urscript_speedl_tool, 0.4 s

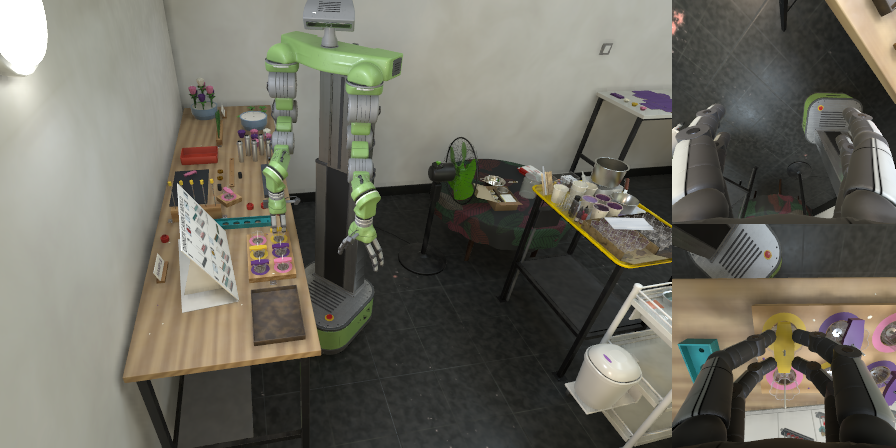R -197 1043 1408, 0 100 0, 21 0 -98, 16, tips 19 -16 147, 18 17 146, -18 16 147, -18 -16 147. L 121 979 1162, 0 100 0, -81 0 59, 126, tips 18 74 147, 18 -74 147, -18 -74 147, -18 74 147. Base. Camera 1122, 2 58 81, 100 -4 0

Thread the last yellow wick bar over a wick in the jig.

speedl(in_tool([0.001, 0.000, 0.015, 0.01, 0.00, 0.00]), a=5) # right
rq_move(252) # right
set_thumb([0.000, 0.000, 0.000]) # right
set_index([0.000, 0.000, 0.000]) # right
set_middle([0.000, 0.000, 0.000]) # right
set_ring([0.000, 0.000, 0.000]) # right
speedl(in_tool([0.000, 0.000, 0.000, 0.00, 0.00, 0.00]), a=5) # left
rq_move(0) # left
set_thumb([0.000, 0.000, 0.000]) # left
set_index([0.000, 0.000, 0.000]) # left
set_middle([0.000, 0.000, 0.000]) # left
set_ring([0.000, 0.000, 0.000]) # left
set_base([0.000, 0.000, 0.000])
